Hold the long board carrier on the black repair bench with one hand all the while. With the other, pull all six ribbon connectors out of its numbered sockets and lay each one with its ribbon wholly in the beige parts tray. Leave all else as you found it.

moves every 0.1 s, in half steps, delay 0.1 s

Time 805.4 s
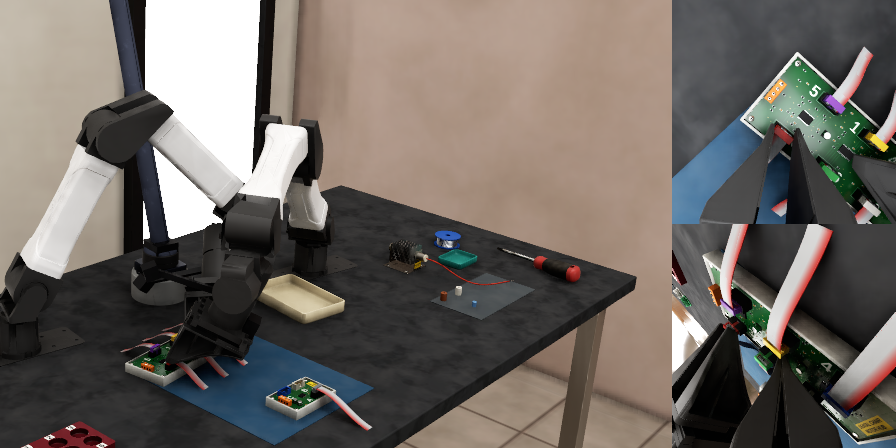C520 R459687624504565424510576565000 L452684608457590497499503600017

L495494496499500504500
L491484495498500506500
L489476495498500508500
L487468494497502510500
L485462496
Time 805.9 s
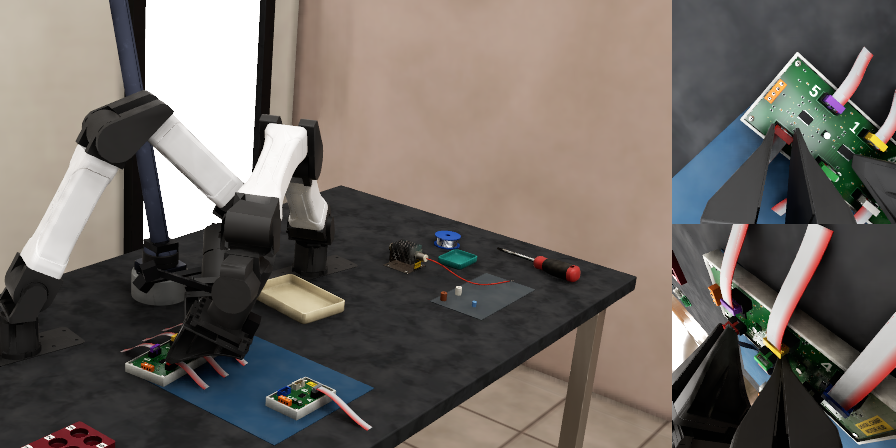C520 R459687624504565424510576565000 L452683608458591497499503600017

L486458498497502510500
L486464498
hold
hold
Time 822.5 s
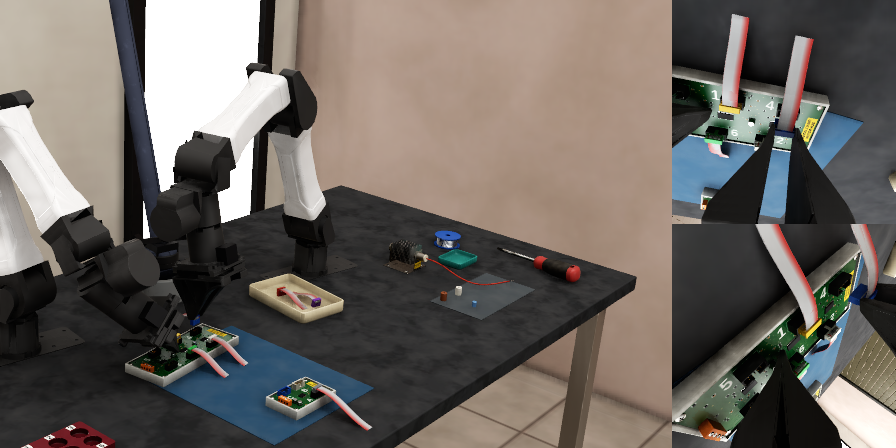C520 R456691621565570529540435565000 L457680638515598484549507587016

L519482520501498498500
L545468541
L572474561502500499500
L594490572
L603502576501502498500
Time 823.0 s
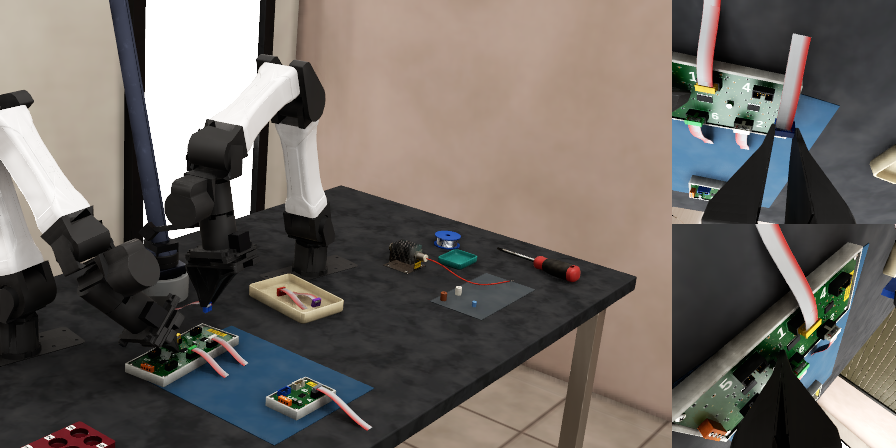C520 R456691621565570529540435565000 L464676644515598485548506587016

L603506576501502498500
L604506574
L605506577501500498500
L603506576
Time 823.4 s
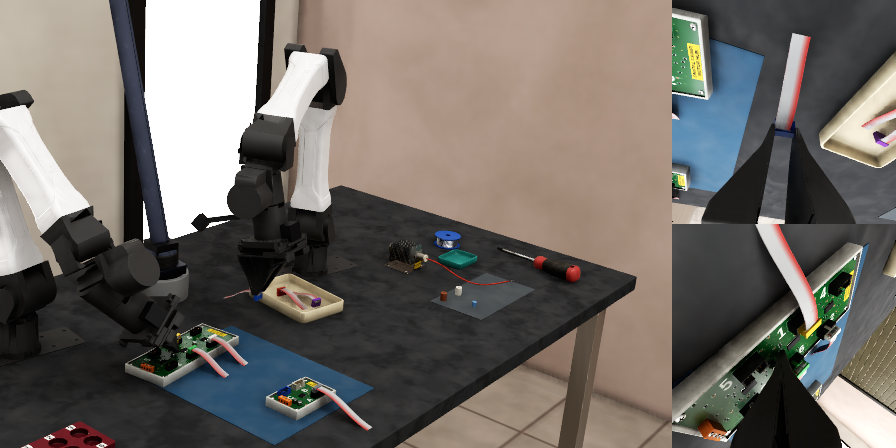C520 R456691621565570529540435565000 L484676658517598486549504587016

L600508573501502498500
L585524561
L564540545
L536554527
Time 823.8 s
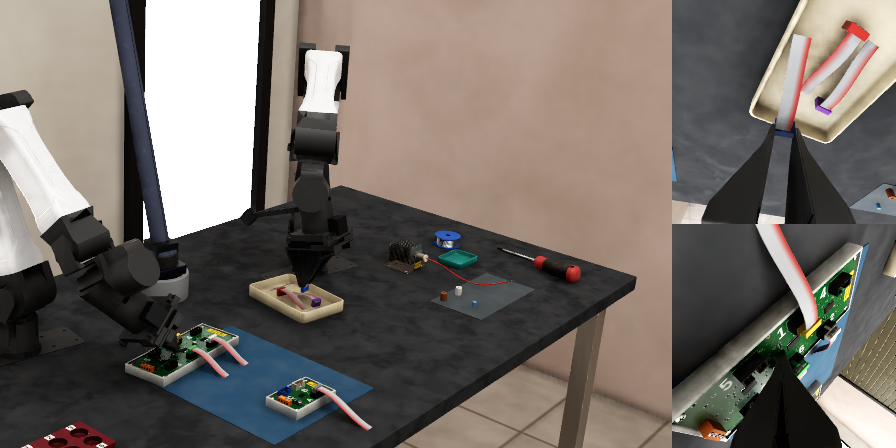C520 R456691621565570529540435565000 L503679672519597486549503587016

L516558511
L503542503
hold
hold
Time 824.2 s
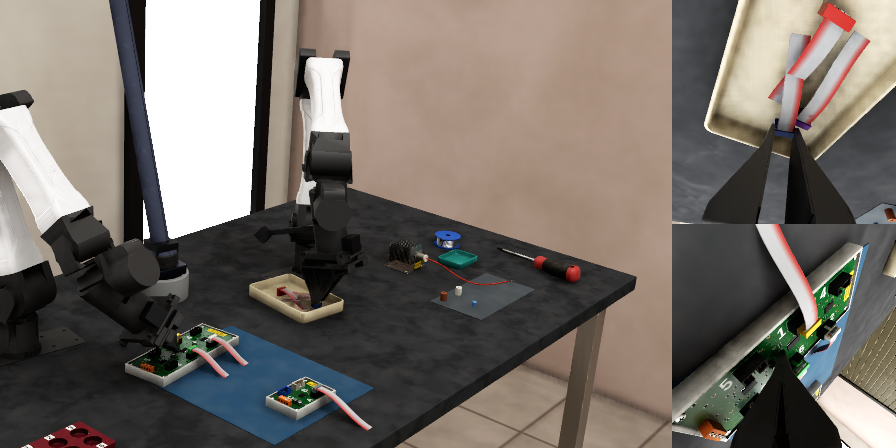C520 R456691621565570529540435565000 L508688675518597486549503587016

hold
L500502500502500501510
L500502500502500501506
hold
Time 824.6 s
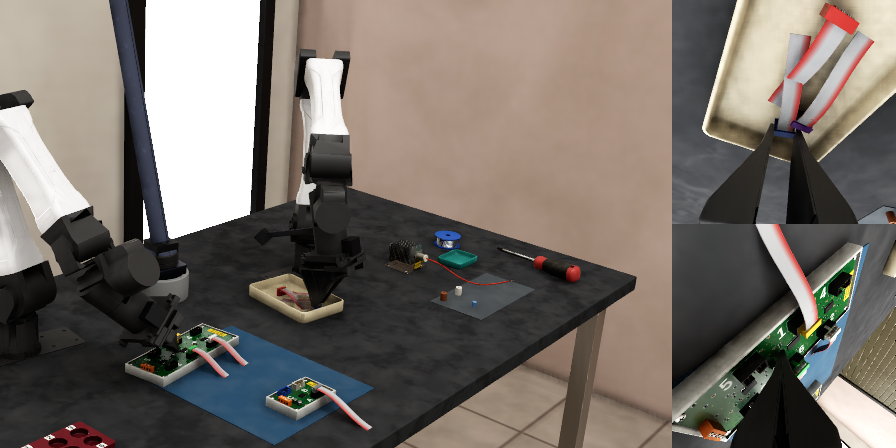C520 R456691621565570529540435565000 L508689675519597487549503587026

L498500499
L497484497
L493454494
L476442475498500501503
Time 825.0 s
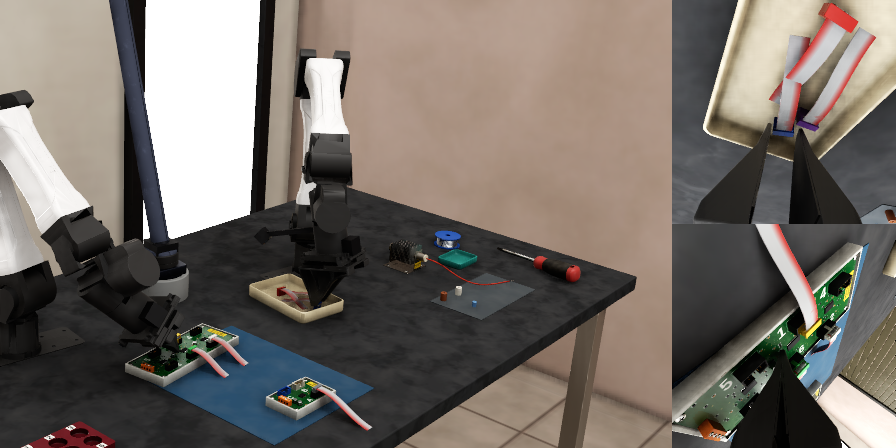C520 R456691621565570529540435565000 L508685675518597487549503587022

L448454448
L427474426499500502500
L420490416
L416496413
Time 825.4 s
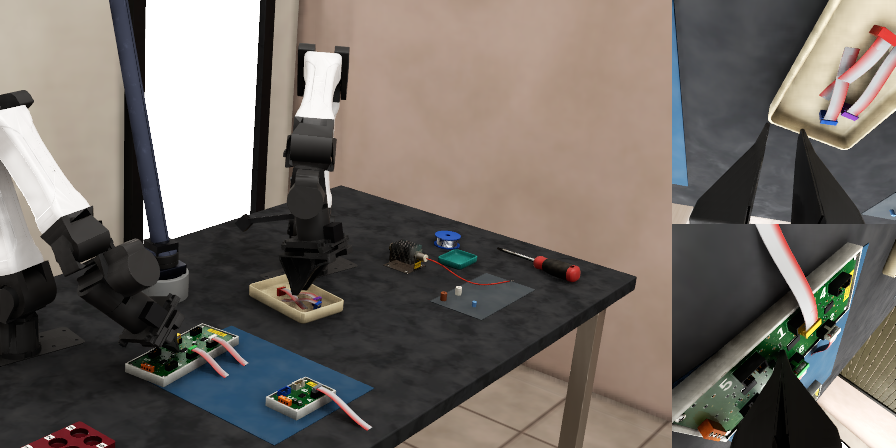C520 R456691621565570529540435565000 L498679664517597485549505587025

L414496412500498500500
L414496412
L412496412499498502500
L418500415
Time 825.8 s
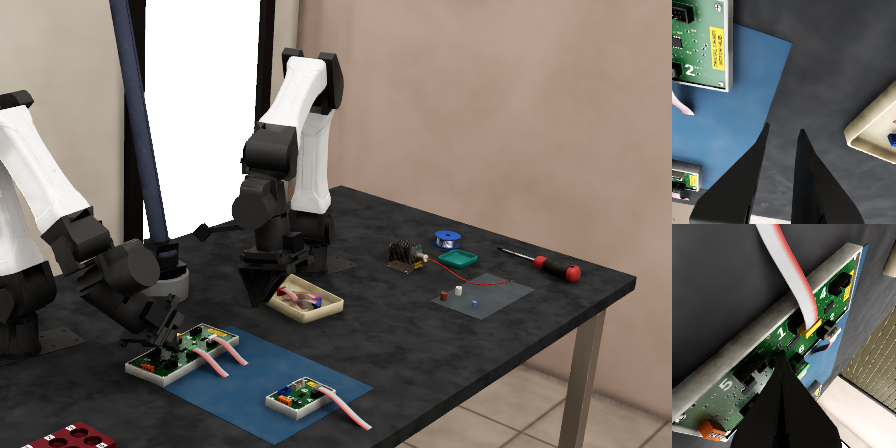C520 R456691621565570529540435565000 L481678647516597485549505587025

L426506422
L438514433
L453524446
L471524463
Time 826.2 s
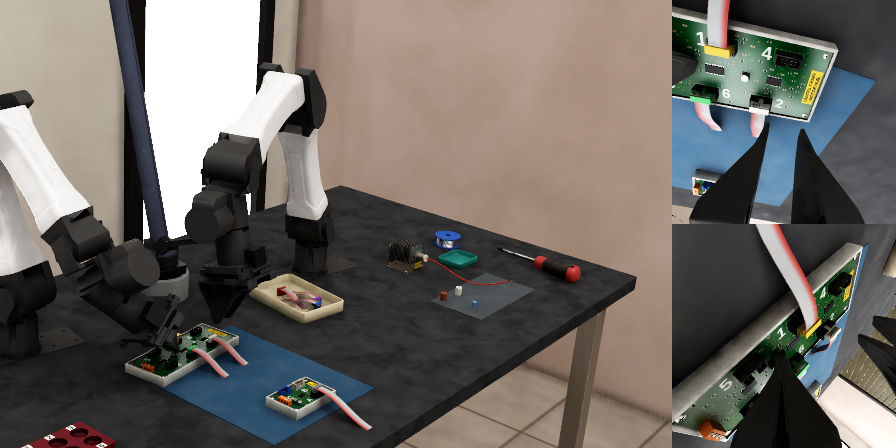C520 R456691621565570529540435565000 L468680633515598484549506587025

hold
L498506493
hold
hold
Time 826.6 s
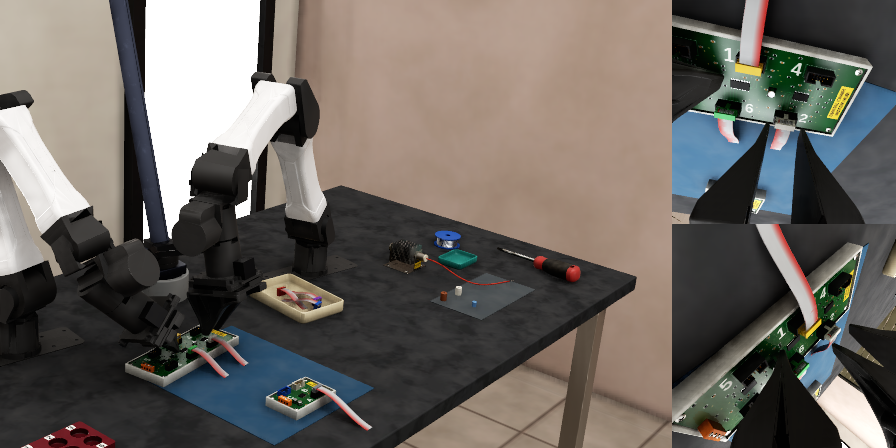C520 R456691621565570529540435565000 L465682629515598485549506587025

L502510501500500500500
L504518501500500500496
L501518502
hold
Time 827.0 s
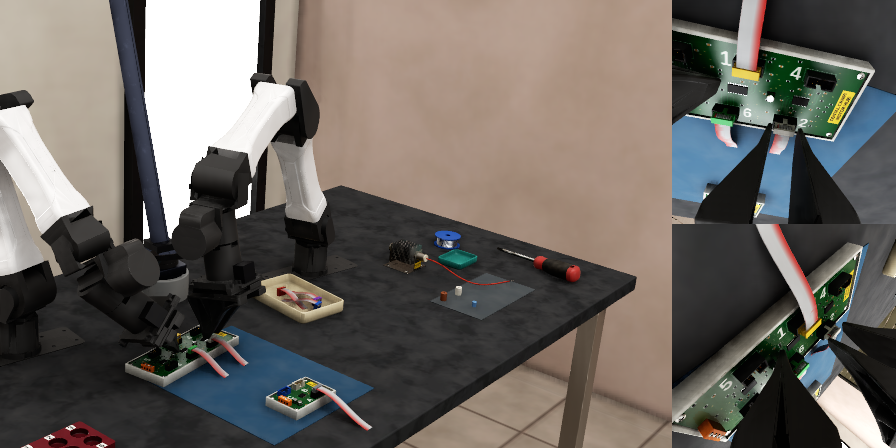C520 R456691621565570529540435565000 L465684629515598485549506587021

hold
hold
L502502501500502500479
hold
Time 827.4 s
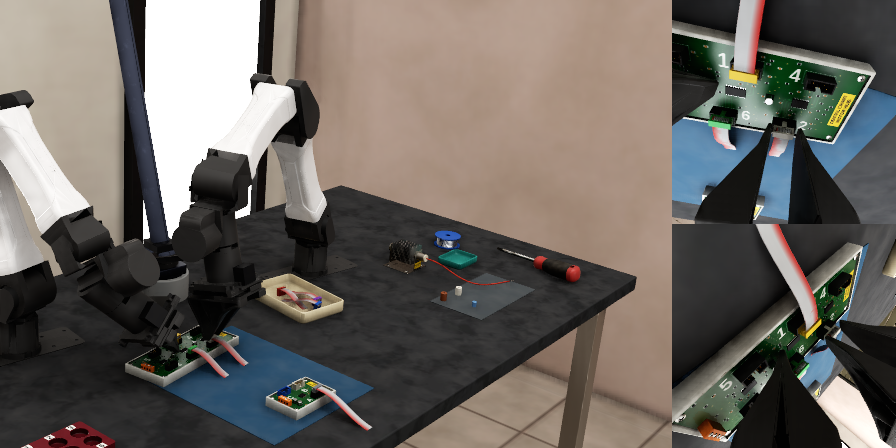C520 R456691621565570530540435565000 L465684629515598484549506587016

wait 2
L500500500
L499496498498500499500
L497488495
L498484493498500501500
L500476494
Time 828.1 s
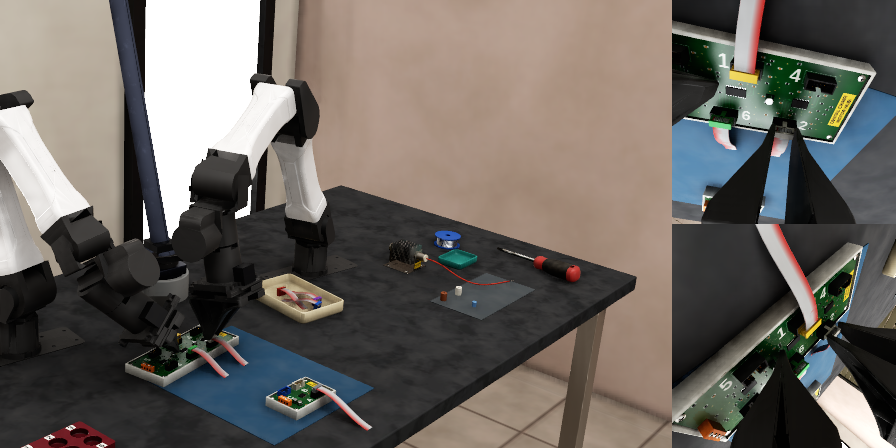C520 R456691621565570530540435565000 L465684629515598484549506587016

L499470496
L499472498
L499484498
hold
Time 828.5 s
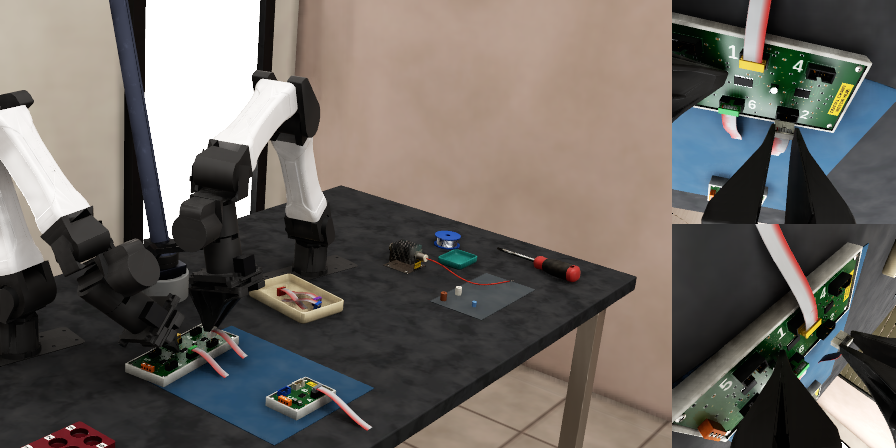C520 R456691621565570530540435565000 L465680629515597483549508587016

L498496499
hold
L507486512500502500500
L519472538502502499500
L528470572503508497500
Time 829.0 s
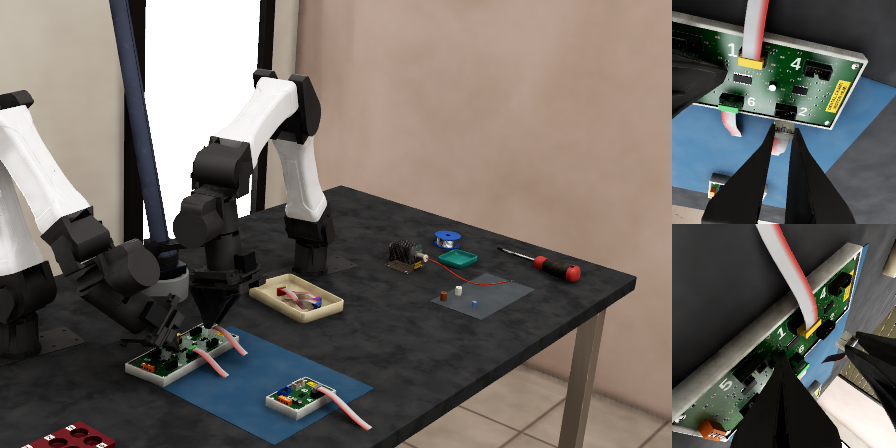C520 R456691621565570530540435565000 L466678630515597483549508587016

L536482601502514499500
L540496617501518498500
L539502623501520498500
L539506623501520498500
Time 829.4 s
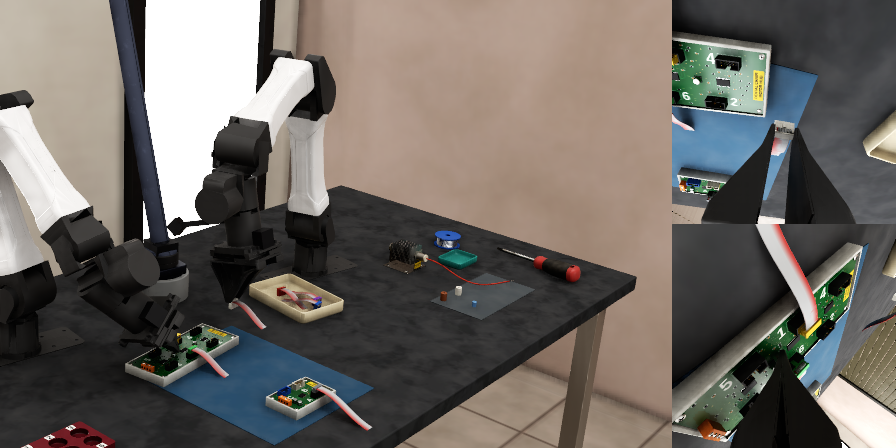C520 R456691621565570530540435565000 L472675649515598483557506582016

L538506625500520500500
L536508624500520500500
L537508622500522500500
L534518611500520500500
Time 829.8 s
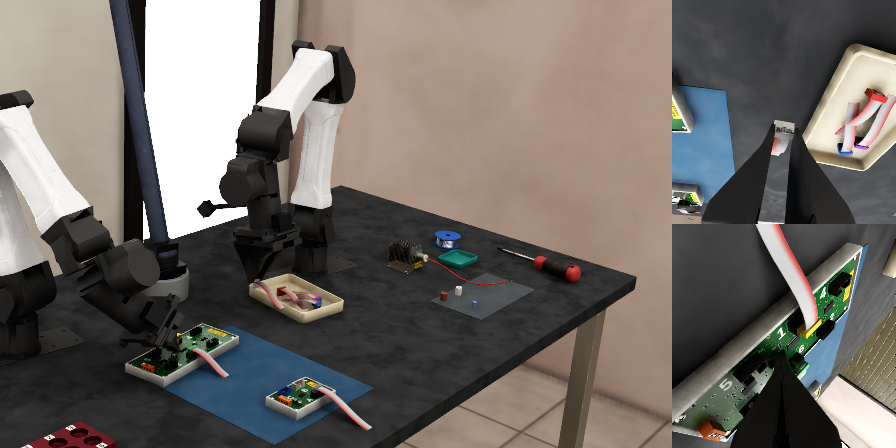C520 R456691621565570530540435565000 L480676672513597482566505575016

L526532592500516500500
L517548565502512501500
L507560533
L503554513500504500500
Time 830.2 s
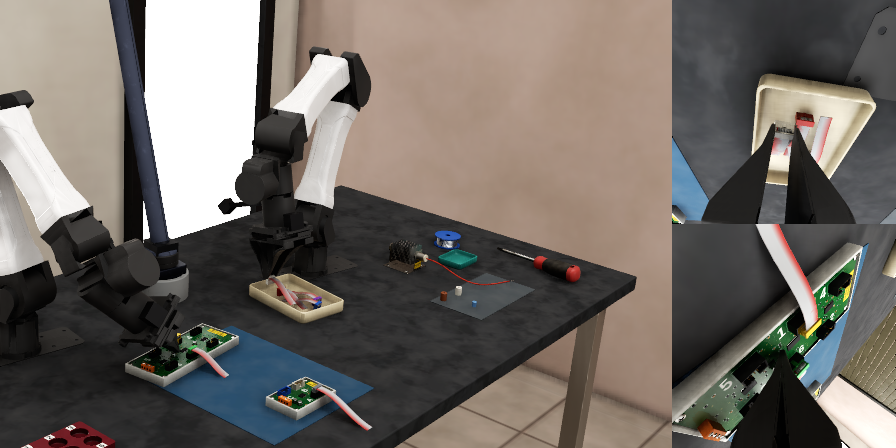C520 R456691621565570530540435565000 L485685688512598481573504568016

hold
hold
L500504500
hold
L500504500500502500510
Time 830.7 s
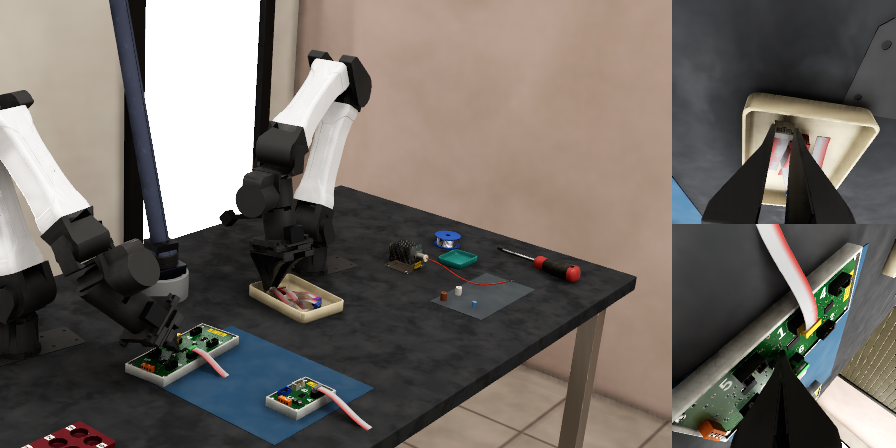C520 R456691621565570530540435565000 L485688689512598481573504568016

L500504500500502500506
hold
hold
L497486497
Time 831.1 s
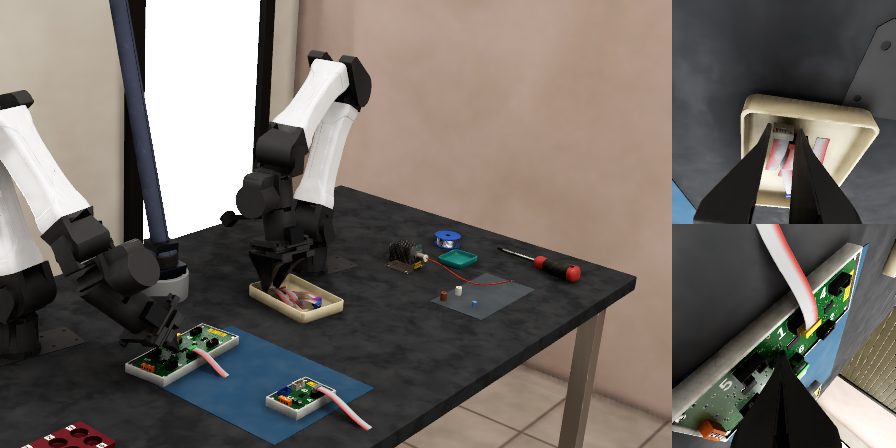C520 R456691621565570530540435565000 L485688689512598481573504568022

L496458493500500500500
L485446473503494505503
L470456444507486512500
L454474417512480518500
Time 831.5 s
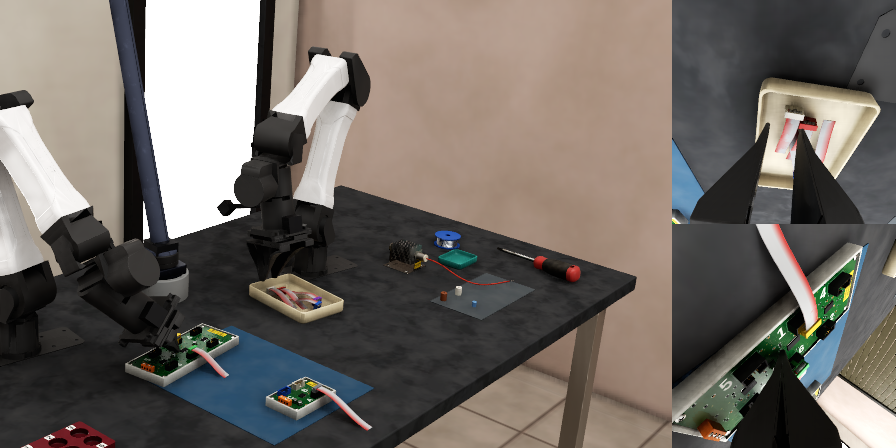C520 R456691621565570530540435565000 L483681685510598482572505569025

L445486404514476518500
L443492397514474518500
L444496395513474520500
L444496393513474520500
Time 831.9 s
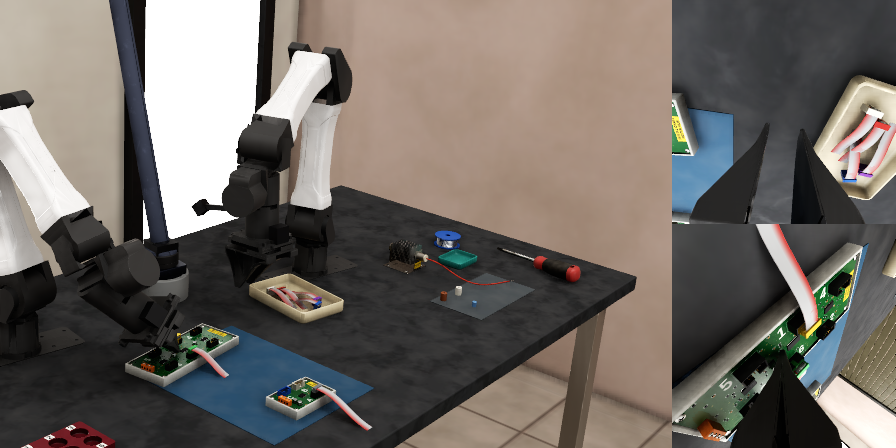C520 R456691621565570530540435565000 L473679667500600491560507579025

L444496395513474520500
L446496396514474518500
L446496396514474518500
L448502401514476518500
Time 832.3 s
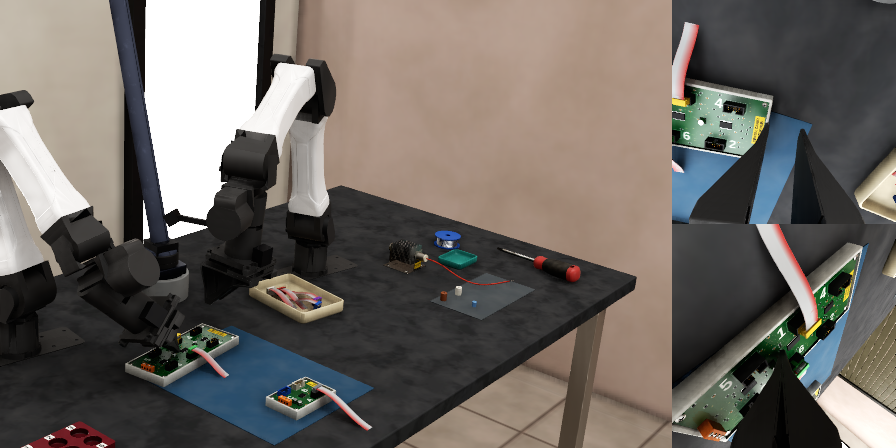C520 R456691621565570530540435565000 L463678647488599498546507589025

L452510412512480516500
L458518428509486511500
L465524447507492506500
L476522466503494503500
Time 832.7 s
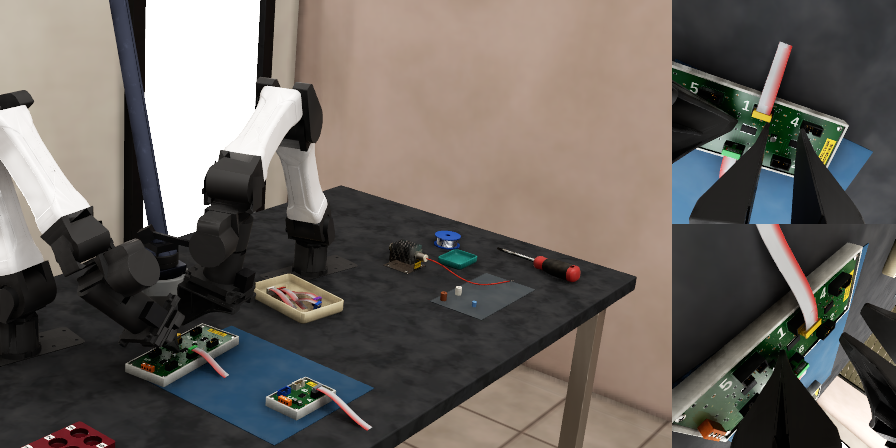C520 R456691621565570530540435565000 L454680631480598502535505594025

L486514484
hold
hold
hold
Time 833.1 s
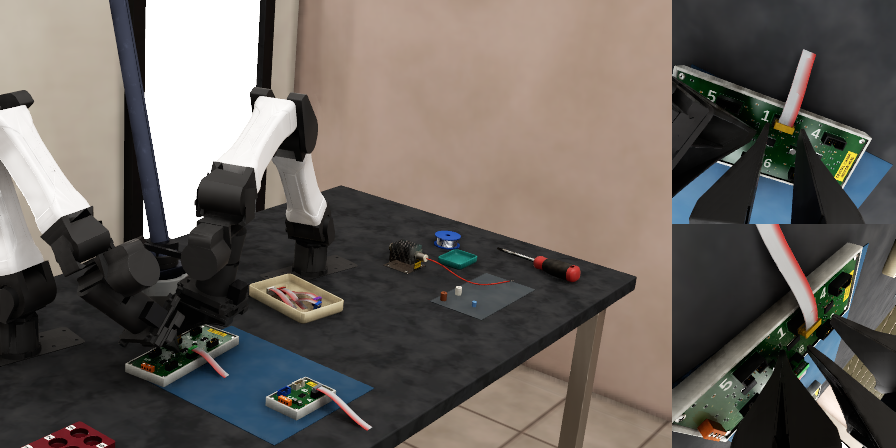C520 R456691621565570530540435565000 L451682628479598502533505594025

L496510501
L495518503502500501496
L497516503
hold
hold
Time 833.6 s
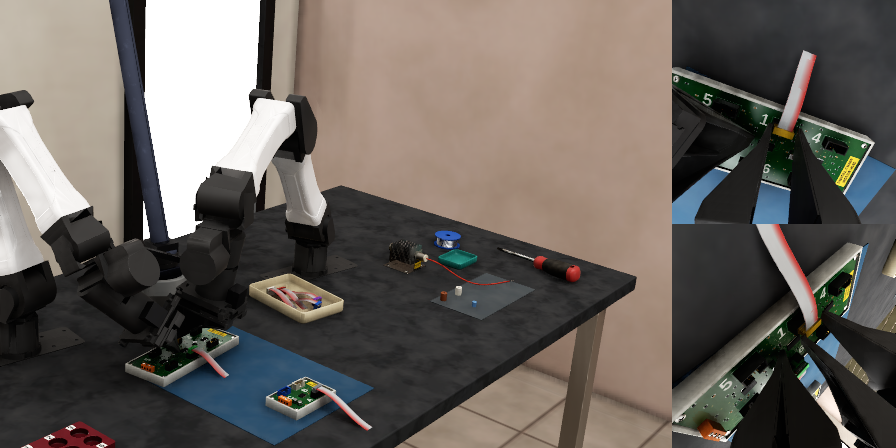C520 R456691621565570530540435565000 L451684628479598503534504594021

hold
L498502501500500500479
hold
hold
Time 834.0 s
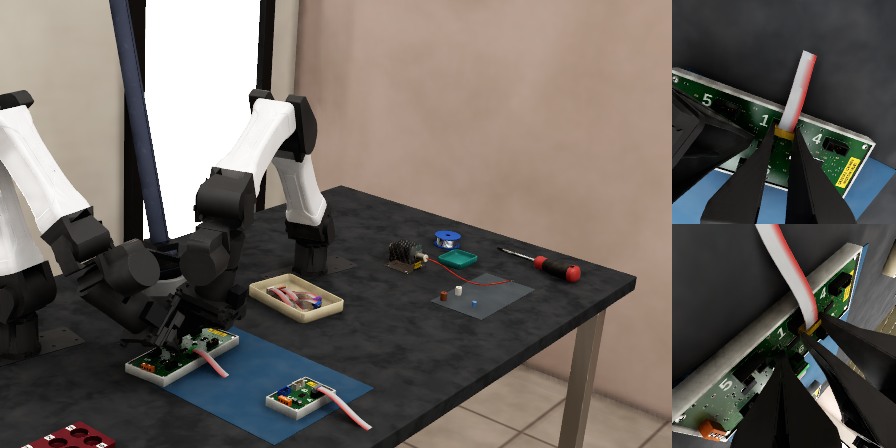C520 R456691621565570530540435565000 L451684628479598503534505594016

hold
L496500501501500502500
L492494500501500504500
L490486499500500506500
L488478499
L488472499
L490468499
L489472501
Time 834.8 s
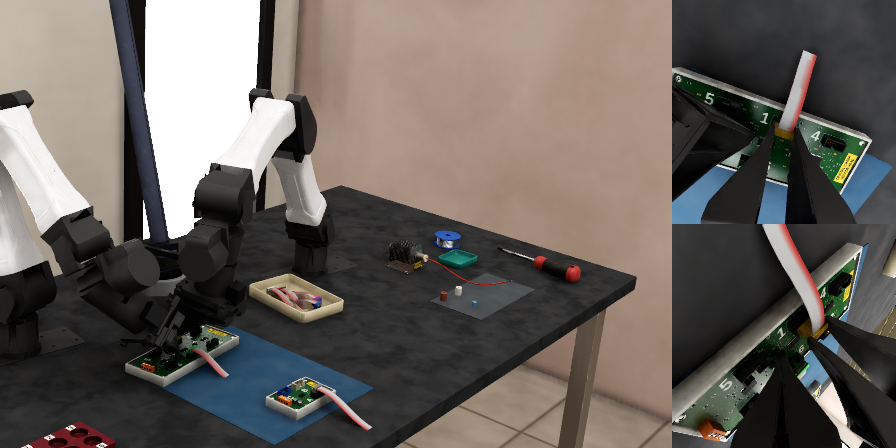C520 R456691621565570530540435565000 L451682628480598503534504594016

hold
hold
hold
L516482517500500500500
L539472538501502496500
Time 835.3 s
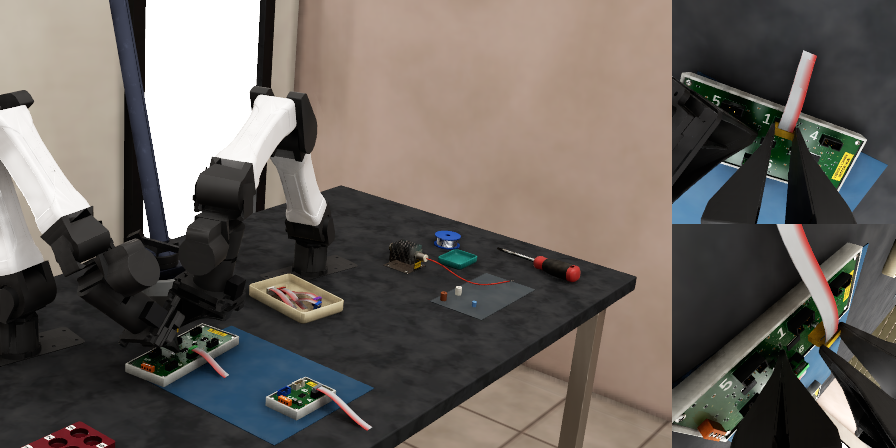C520 R456691621565570530540435565000 L450680628477597503534505594016

L563478557501508496500
L579490565501514496500
L589500574501516498500
L591504577501518498500
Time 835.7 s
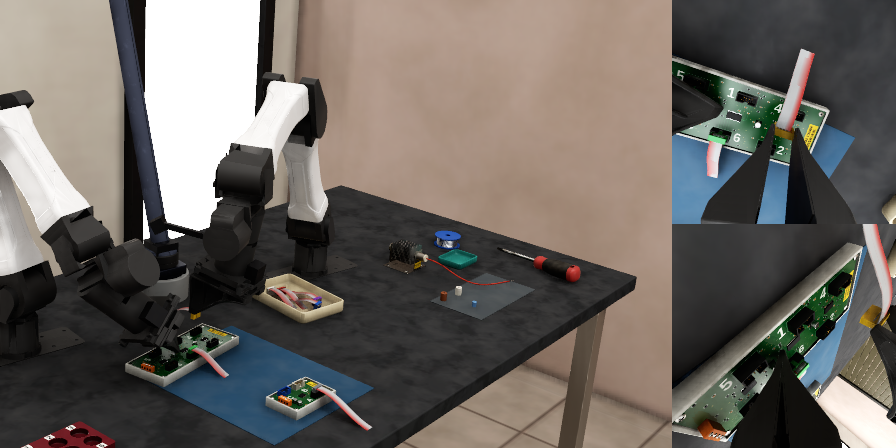C520 R456691621565570530540435565000 L461676637480598505538504593016

L593506577501518498500
L593506575499518498500
L593506575499518498500
L591506575499518498500
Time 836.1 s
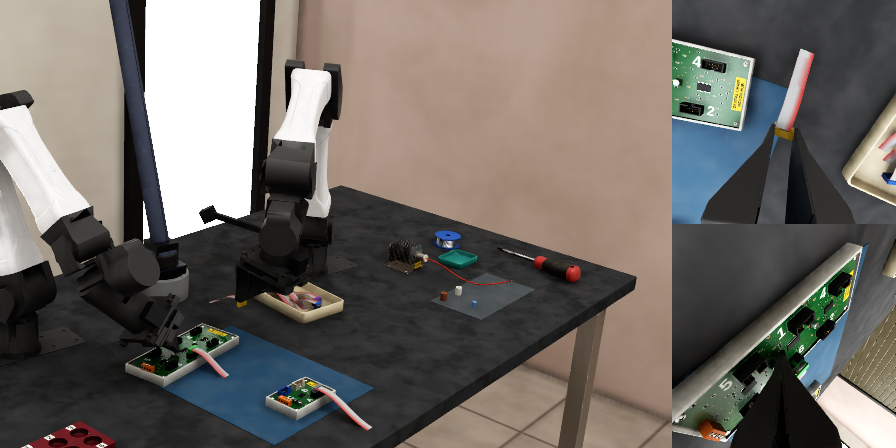C520 R456691621565570530540435565000 L478677652481598508548502588016

L591506575501518498500
L590510572501516498500
L573526559501514498500
L550544543501510498500
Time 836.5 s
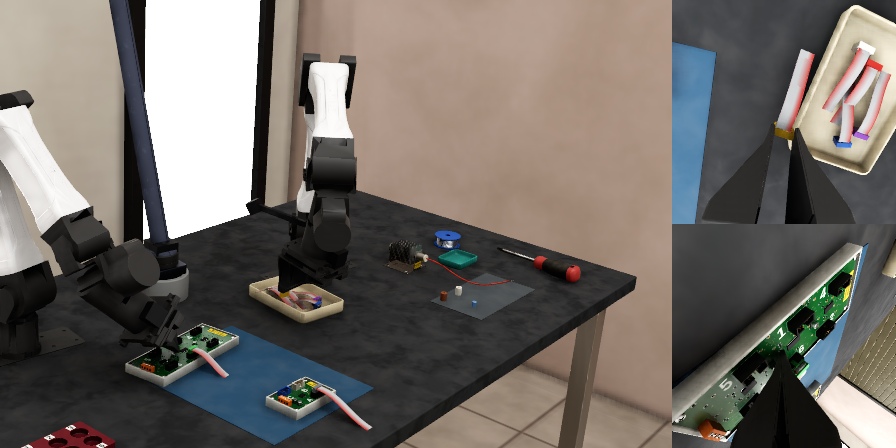C520 R456691621565570530540435565000 L495678665483598510557502582016

L527554524
L512554509
L503538503
hold
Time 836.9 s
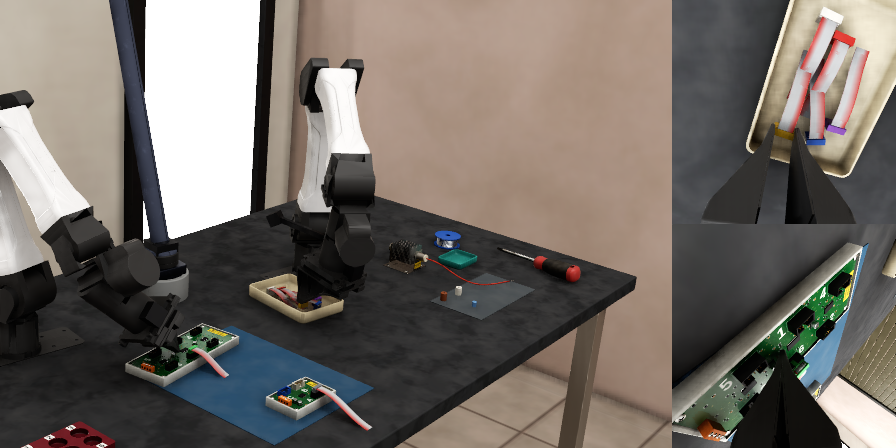C520 R456691621565570530540435565000 L502687671484598510560501580016

L502506501
hold
L501504502500502500510
L501504502500502500506
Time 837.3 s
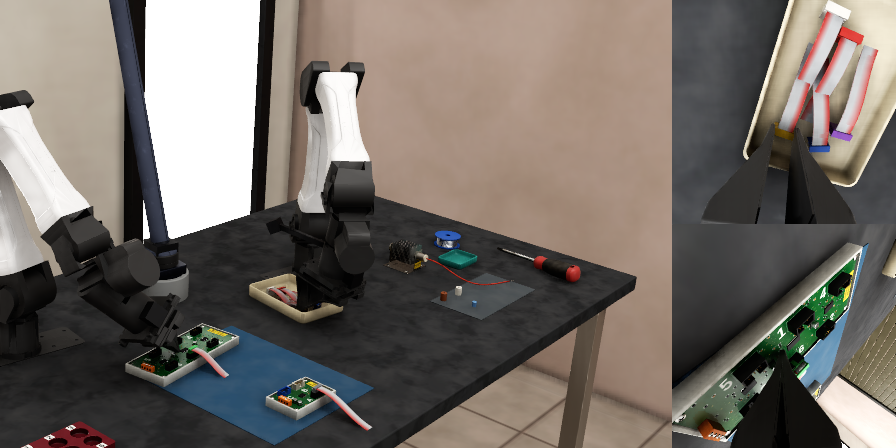C520 R456691621565570530540435565000 L502689671484598510560501580016

L500496500
L498468493500500500500
L488442484500496500500
L463446454500488500500
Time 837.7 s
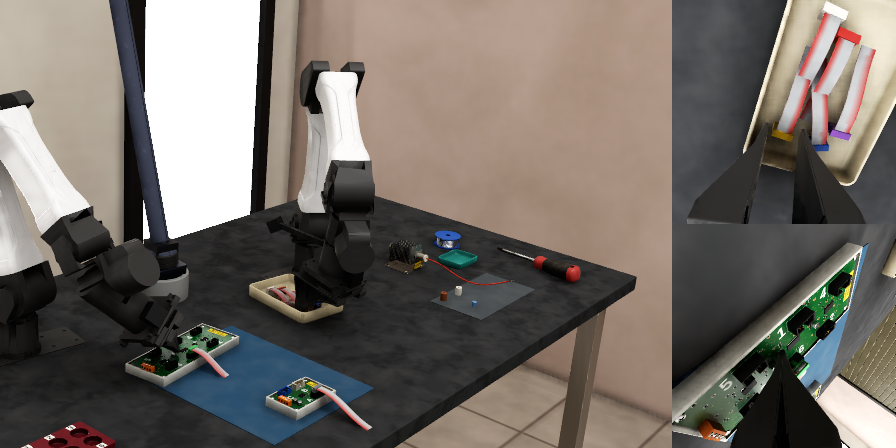C520 R456691621565570530540435565000 L502687671484598510561501579026

L437464427499478502503
L422484406499474502500
L417492402499472502500
L416496400501472502500
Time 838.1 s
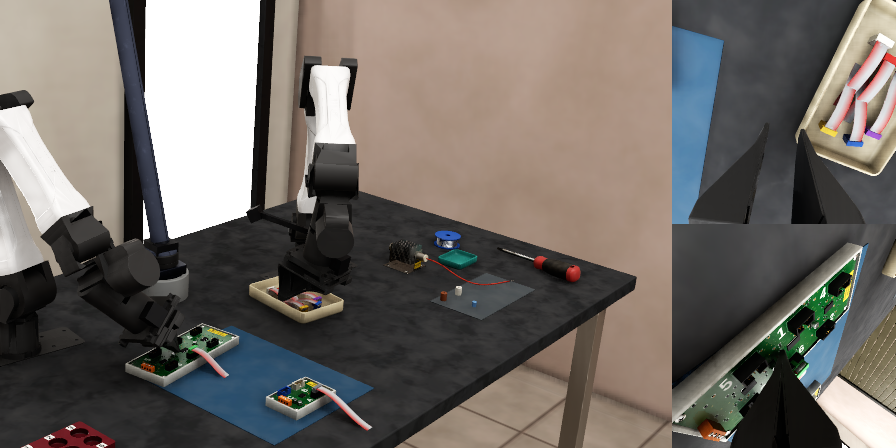C520 R456691621565570530540435565000 L492680659483598508552502586025

L413496401501470504500
L413496401501470504500
L413496401501472502500
L417498402501472502500
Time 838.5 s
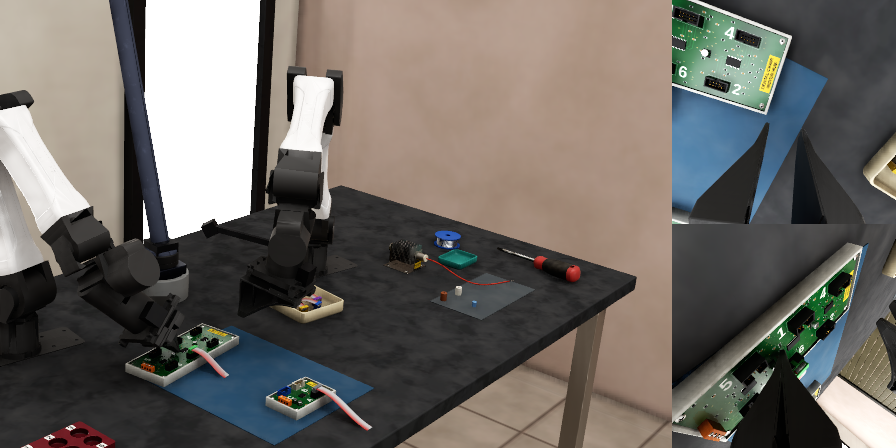C520 R456691621565570530540435565000 L476679639480598503534504594025

L422502408501474502500
L437516429501480502500
L456528450501488502500
L476524475
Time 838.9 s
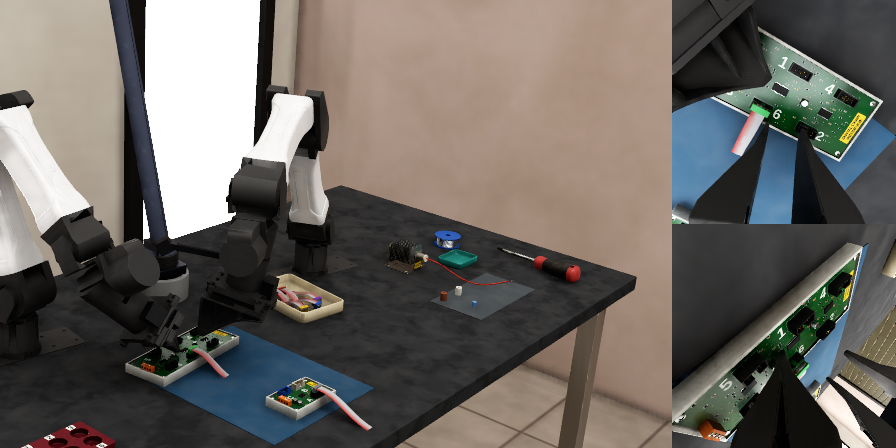C520 R456691621565570530540435565000 L461680621479598500518504598025

hold
hold
hold
L497506497
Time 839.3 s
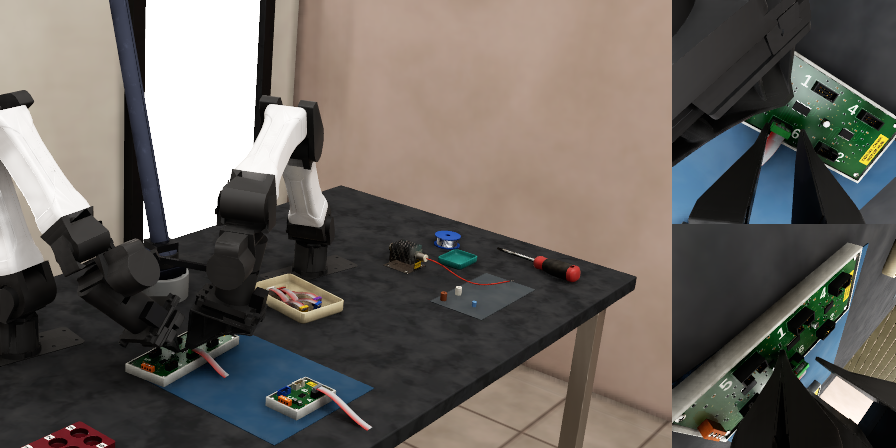C520 R456691621565570530540435565000 L459683619479598500517504598025

L497508497499500502494
L497506495
hold
hold
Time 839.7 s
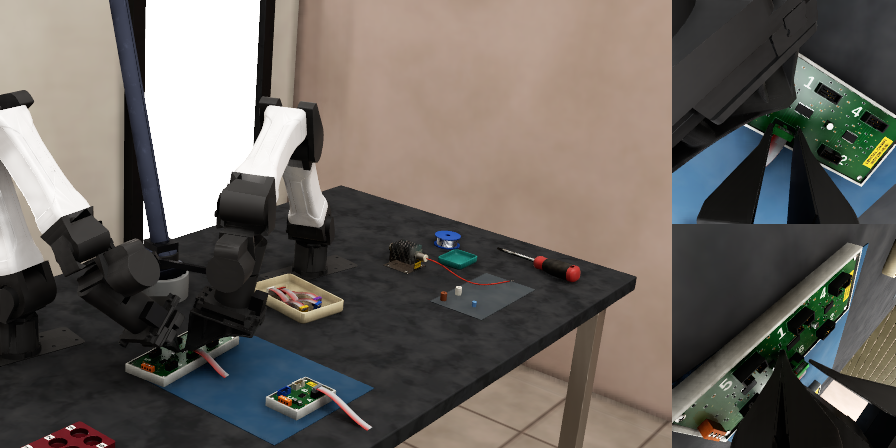C520 R456691621565570530540435565000 L459684618478598499517504598019

L498502499
L498506499
L498508501500500500495
L498508501
hold
